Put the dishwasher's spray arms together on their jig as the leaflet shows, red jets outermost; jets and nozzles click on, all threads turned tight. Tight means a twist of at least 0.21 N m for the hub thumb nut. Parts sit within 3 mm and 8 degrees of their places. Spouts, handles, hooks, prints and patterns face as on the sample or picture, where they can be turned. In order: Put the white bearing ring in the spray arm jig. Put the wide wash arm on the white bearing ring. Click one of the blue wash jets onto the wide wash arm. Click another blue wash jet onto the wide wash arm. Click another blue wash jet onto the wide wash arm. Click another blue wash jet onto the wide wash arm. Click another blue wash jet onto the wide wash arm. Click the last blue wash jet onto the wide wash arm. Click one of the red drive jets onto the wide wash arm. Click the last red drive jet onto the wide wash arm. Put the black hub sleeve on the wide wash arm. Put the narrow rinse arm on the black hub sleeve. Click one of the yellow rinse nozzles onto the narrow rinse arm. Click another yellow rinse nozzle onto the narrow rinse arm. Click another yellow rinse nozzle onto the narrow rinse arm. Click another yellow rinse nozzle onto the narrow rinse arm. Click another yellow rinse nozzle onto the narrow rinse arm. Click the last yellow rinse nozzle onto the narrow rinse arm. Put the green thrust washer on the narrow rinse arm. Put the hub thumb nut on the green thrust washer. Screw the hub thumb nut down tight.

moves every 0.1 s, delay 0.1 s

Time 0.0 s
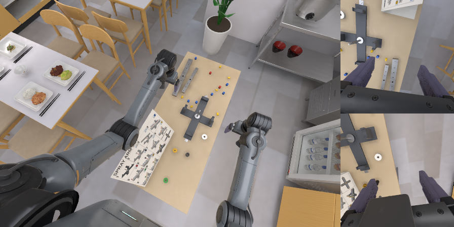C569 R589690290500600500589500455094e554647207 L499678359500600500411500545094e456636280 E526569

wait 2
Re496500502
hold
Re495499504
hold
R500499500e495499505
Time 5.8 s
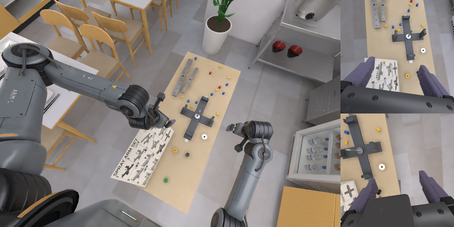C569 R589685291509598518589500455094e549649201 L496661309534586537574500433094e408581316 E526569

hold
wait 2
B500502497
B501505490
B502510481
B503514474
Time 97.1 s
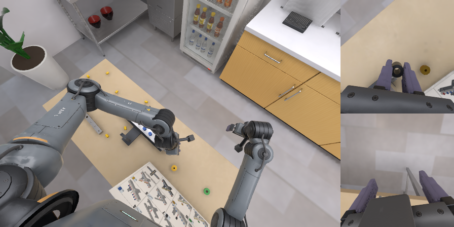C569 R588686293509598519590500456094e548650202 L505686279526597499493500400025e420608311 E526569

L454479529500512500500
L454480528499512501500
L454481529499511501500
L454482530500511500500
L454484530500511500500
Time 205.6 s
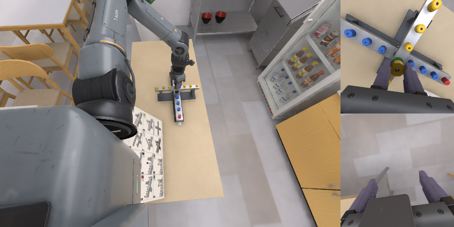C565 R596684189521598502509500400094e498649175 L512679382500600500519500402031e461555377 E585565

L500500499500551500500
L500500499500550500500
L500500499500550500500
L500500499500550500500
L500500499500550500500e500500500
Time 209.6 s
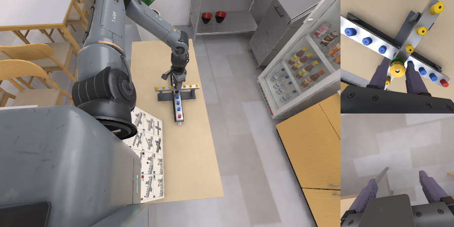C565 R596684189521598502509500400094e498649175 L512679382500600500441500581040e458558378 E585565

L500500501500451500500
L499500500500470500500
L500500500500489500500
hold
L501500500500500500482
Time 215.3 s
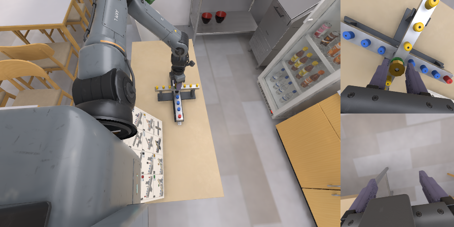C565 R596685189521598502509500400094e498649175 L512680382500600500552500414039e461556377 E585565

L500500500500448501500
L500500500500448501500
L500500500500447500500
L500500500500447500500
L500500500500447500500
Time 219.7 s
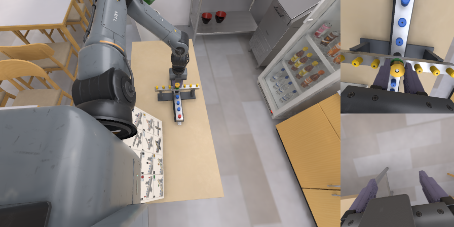C565 R596684189521598502509500400094e498649175 L512679382500600500598500482031e460556377 E585565

L499500498500553501500
L499500498500553501500e500500500
L499500498500553501500
L498500498500553501500
L498500499500552501500
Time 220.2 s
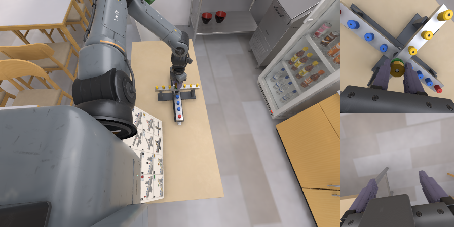C565 R596684189521598502509500400094e498649175 L512679382500600500537500407031e461555377 E585565

L498500499500552501500
L498500499500553501500
L498500499500553500500
L498500500501553500500
L498500500501553500500e500499500
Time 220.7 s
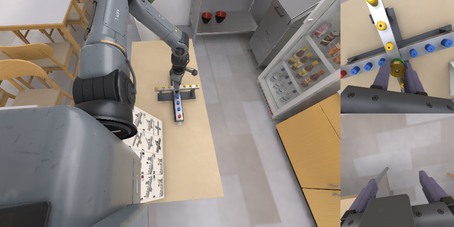C565 R596684189521598502509500400094e498649176 L512679382500600500441500419031e463554377 E585565

L499500500501553500500
L499500500501549500510
L499500500501531500508
hold
hold
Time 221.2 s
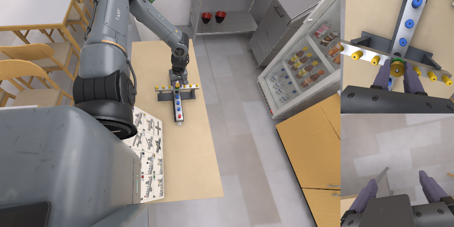C565 R596685189521598502509500400094e498649175 L512680382500600500401500484037e463554377 E585565

L500500500500496500500
L501500500500478500500
L500500500500458500500
L500500500500448500500
L500500501500447500500
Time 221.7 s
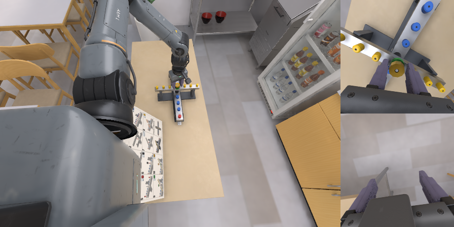C565 R596684189521598502509500400094e498649175 L512680382500600500417500444039e462554377 E585565

L500500501500447500500
L500500500500447500500
L499500500500447500500
L500500500501447500500
L500500500501447500500
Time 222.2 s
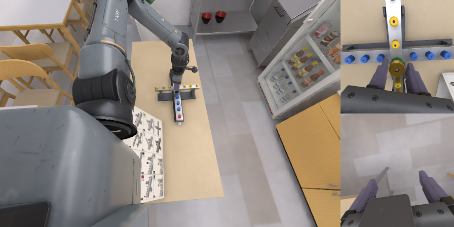C565 R596684189521598502509500400094e498649175 L512680382500600500504500400039e461556377 E585565

L500500499500448500500
L500500500500448500500
L500500500500447500500
L500500500500447500500
L500500500500447500500
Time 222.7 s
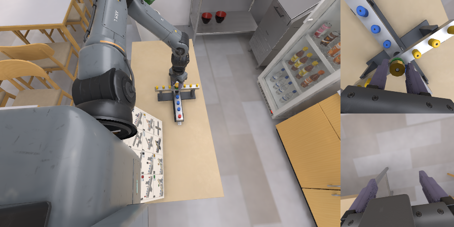C565 R596684189521598502509500400094e498649175 L512680382500600500586500450039e460557378 E585565

L500500500500447500500
L500500500500447500500
L500500500500447500500
L500500500500447500500
L500500500500447500500
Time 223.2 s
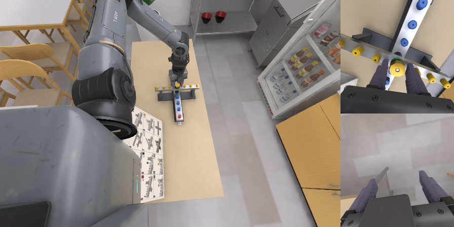C565 R596684189521598502509500400094e498649175 L512680382500600500588500547039e460557378 E585565

L500500500500447500500
L500500500500448500500
L500500500500448500500
L500500500500447500500
L500500500500447500500
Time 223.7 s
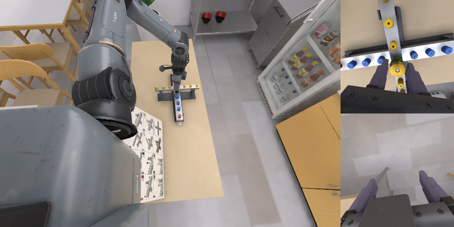C565 R596684189521598502509500400094e498649175 L512680382500600500508500600039e459558378 E585565

L500500500500448500500
L500500500500447500500
L500500500500447500500
L500500500500451500500
L500500500500469500500
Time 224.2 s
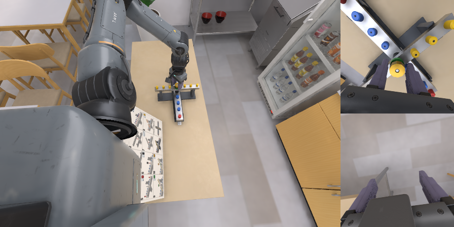C565 R596684189521598502509500400094e498649175 L512680382500600500420500560039e458558378 E585565

hold
hold
L500500500500500500482
hold
hold
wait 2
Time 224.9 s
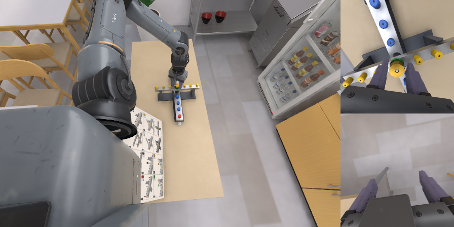C565 R596684189521598502509500400094e498649175 L512680382500600500411500545038e458559378 E585565

hold
hold
hold
L500500500500523500500
L500500500500545500500
L500500500500552500500
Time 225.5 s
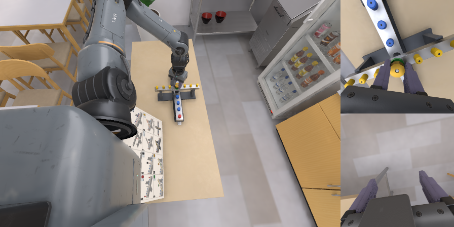C565 R596684189521598502509500400094e498649175 L512680382500600500424500565031e459558378 E585565

L500500500500553500500
L500500500500553500500e499502500
L500500500500553500500
L500500499500553500500
L500500499500553500500
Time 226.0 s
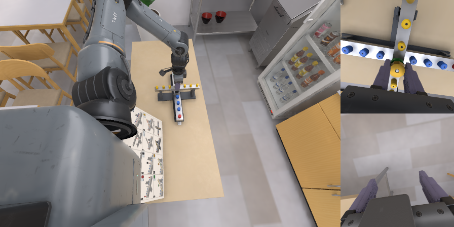C565 R596684189520598502509500400094e498649175 L512680382500600500514500599031e459558378 E585565

L500500499500553500500
L500500499500553500500
L500500498500553500500
L500500498500553500500
L500500498500553500500
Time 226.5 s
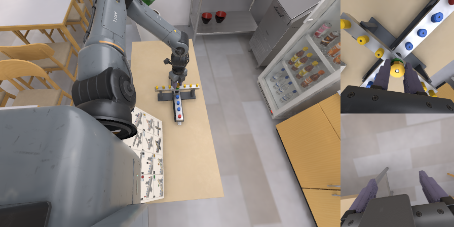C565 R596684189521598502509500400094e498649175 L512680382500600500591500541031e460557378 E585565

L500500498500553500500
L499500498500553500500
L499500498500553500500
L499500498500553500500
L499500498500553500500
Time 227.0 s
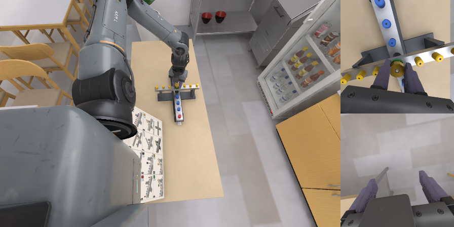C565 R596684189521598502509500400094e498649175 L512680382500600500583500445031e461556377 E585565

L499500498500553501500
L498500498500553501500
L498500499500553501500
L498500499500553501500e500499500
L498500499500553501500
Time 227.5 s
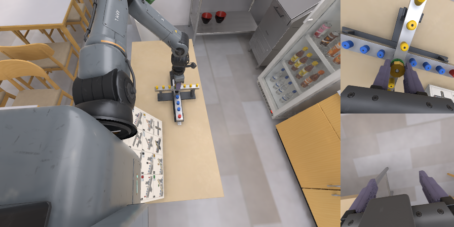C565 R596684189521598502509500400094e498649175 L512680382501600500497500400031e462555377 E585565

L498500499500552501500
L498500500500553501500
L498500500500553500500
L498500500501553500500
L499500500501549500510
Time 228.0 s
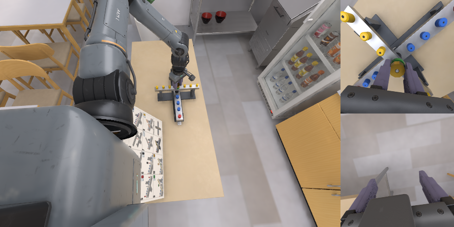C565 R596684189521598502509500400094e498649175 L512680382501600500414500449031e463554377 E585565

L499500500500530500508
L499500500500511500500
hold
hold
hold
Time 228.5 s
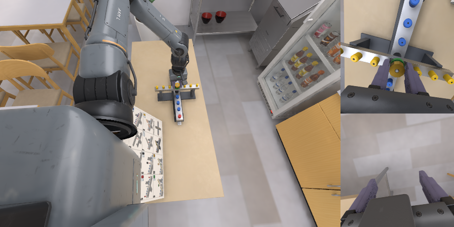C565 R596684189521598502509500400094e498649175 L512680382500600500401500485039e463553377 E585565

L501500500501496500500
L501500500500477500500
L500500500500457500500
L499500501500449500500
L500500500500447500500
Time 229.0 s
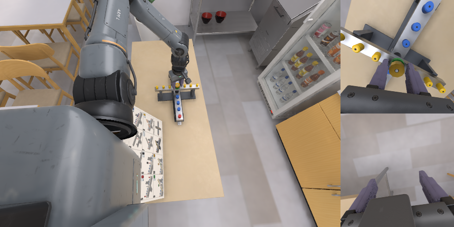C565 R596684189521598502509500400094e498649175 L512680382500600500417500444039e463554377 E585565

L500500500500447500500
L500500500500447500500
L500500500500448500500
L500500500500448500500
L500500500500447500500
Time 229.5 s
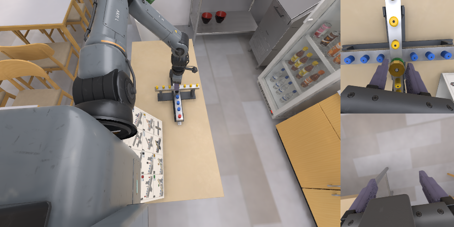C565 R596684189521598502509500400094e498649175 L512680382500600500503500400039e462555377 E585565

L501500500501447500500
L500500500500447500500
L500500500500447500500
L500500500500447500500
L500500499500447500500
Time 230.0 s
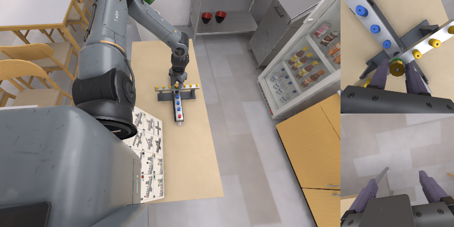C565 R596684189521598502509500400094e498649175 L512680382500600500586500450039e461557378 E585565

L500500500500447500500
L500500500500447500500
L500500500500447500500
L500500500500448500500
L500500500500448500500
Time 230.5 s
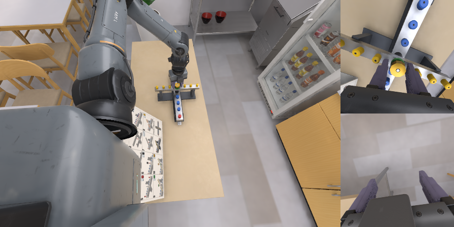C565 R596684189521598502509500400094e498649175 L512680382500600500588500547039e460557378 E585565

L500500500500447500500
L500500500500447500500
L500500500500447500500
L500500500500447500500
L500500500500447500500
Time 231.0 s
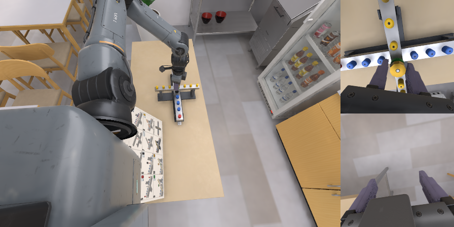C565 R596684189521598502509500400094e498649175 L512680382500600500508500600039e459558378 E585565

L500500500500447500500
L500499500500448500500
L500500500500447500500
L500500500500451500500
L500500500500470500500
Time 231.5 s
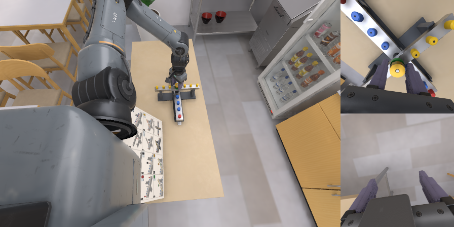C565 R596684189521598502509500400094e498649175 L512680382500600500420500560039e459559378 E585565

L500500500500489500500
hold
L500500500500500500482
hold
hold
hold
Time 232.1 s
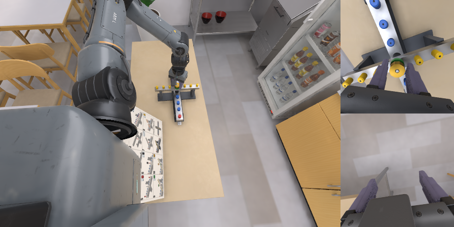C565 R596684189521598502509500400094e498649175 L512680382500600500410500545039e459559378 E585565

hold
hold
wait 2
L500500500500523500500
L500500500500547500500e498501500
L500500500500554500500
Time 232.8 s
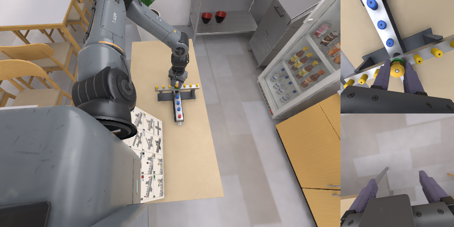C565 R596684189521598502509500400094e498649175 L512680382500600500424500565031e458559378 E585565

L500500500500554500500
L500500500500554500500
L501500500500554500500
L501500499500554500500
L501500499500555500500
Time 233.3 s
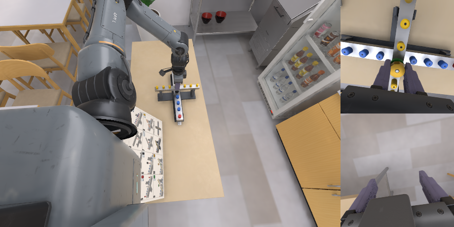C565 R596684189521598502509500400094e498649175 L512680382500600500517500599031e459558378 E585565

L500500499500555500500
L500500499500554500500
L500500498500554500500
L500500498500554501500
L500500498500555501500
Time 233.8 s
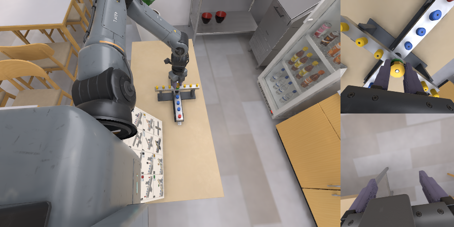C565 R596684189521598502509500400094e498649175 L512680382500600500593500536031e460557378 E585565

L500500498500554500500
L499500498499554500500
L499500498499555501500
L499500498500555501500e500500500
L499500498500552501500
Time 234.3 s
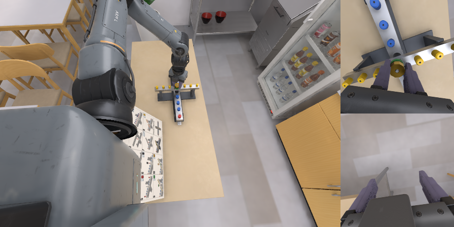C565 R596684189521598502509500400094e498649175 L512680382500600500578500438031e461556377 E585565

L498500498500543501500
L498500498500533501500
L498500499500528501500
L498500499500527501500
L498500499500528501500
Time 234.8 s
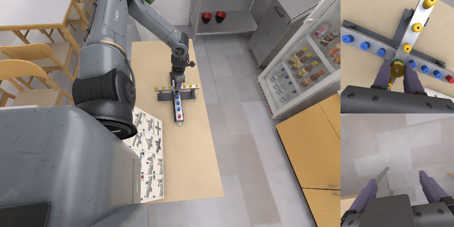C565 R596684189521598502509500400094e498649175 L512680382501600500519500402031e461556377 E585565

L498500499500528501500
L498500499500528501500
L498500499500527500500
L500500500500495500500
hold
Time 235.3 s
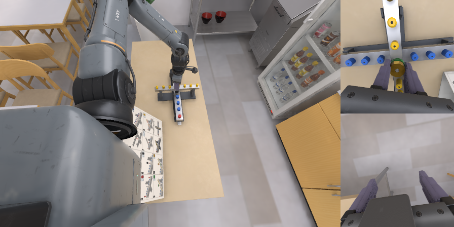C565 R596684189521598502509500400094e498649175 L512680382500600500476500403031e462555377 E585565

hold
hold
hold
L500500500500507500500
L500500500500515500500
L500500500500513500500
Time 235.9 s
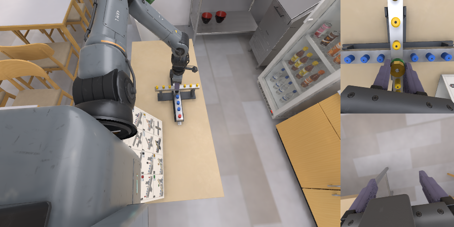C565 R596684189521598502509500400094e498649176 L512680382500600500481500402031e462555377 E585565

hold
hold
L500500500500503500510
hold
hold
hold
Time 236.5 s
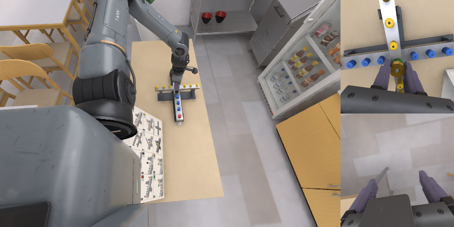C565 R596684189521598502509500400094e498649176 L512680382500600500473500404041e462555377 E585565

L500498500
L499488499
L499476498
L496465491
L493457482500500500520
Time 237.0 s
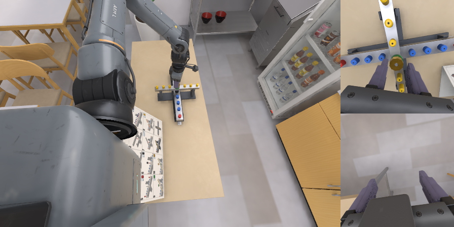C565 R596684189521598502509500400094e498649176 L511670380500600500472500404041e460546376 E585565

L490452477
L489452475
L490462479
L493476485
L496488492
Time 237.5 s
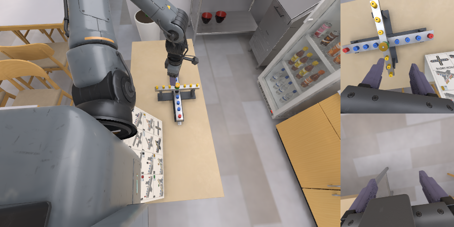C565 R596684189520598502509500400094e498649176 L506649369500600501472501404061e453526367 E585565

hold
L500500500
hold
hold
hold
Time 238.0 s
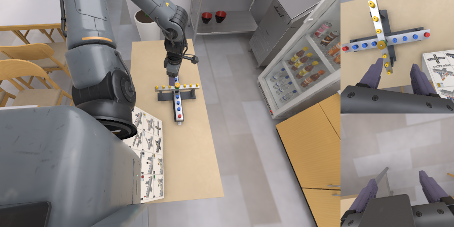C565 R596684189521598502509500400094e498649176 L506648368500600500472500404061e452525366 E585565

hold
hold
hold
hold
hold
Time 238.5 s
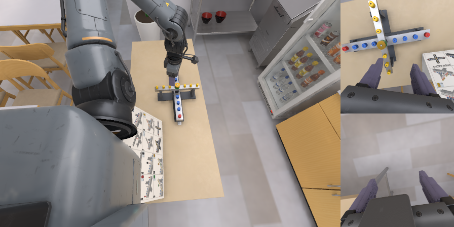C565 R596684189521598502509500400094e498649176 L506648368500600500472500404061e452525366 E585565

done
